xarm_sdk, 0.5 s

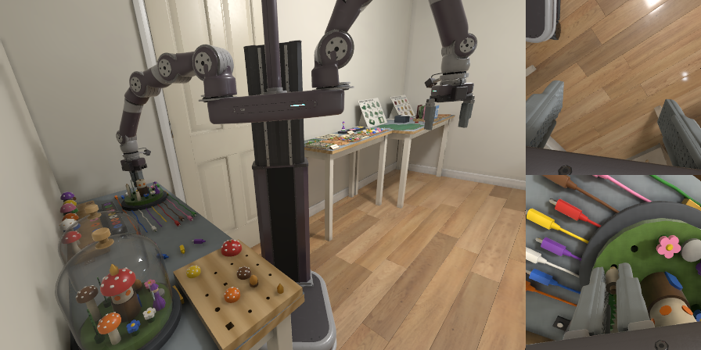R -106 -665 850, 1 0 -100, 12 99 0, 13. L 66 545 1058, 0 0 -100, 0 100 0, 94. Base. Camera 879 25 1199, -94 -10 -32, -8 99 -8
right.set_servo_cartesian([-106.0, -665.3, 849.6, -179.9, 0.4, 173.1])
right.set_gripper_position(118)
left.set_servo_cartesian([66.2, 545.3, 1057.8, -180.0, 0.0, 180.0])
left.set_gripper_position(850)
base.move(0.0, 0.0, 0.0)

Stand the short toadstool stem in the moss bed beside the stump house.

right.set_servo_cartesian([-104.6, -664.1, 849.9, -179.8, 0.3, 173.1])
right.set_gripper_position(73)
left.set_servo_cartesian([66.3, 545.5, 1057.7, -179.9, 0.0, 180.0])
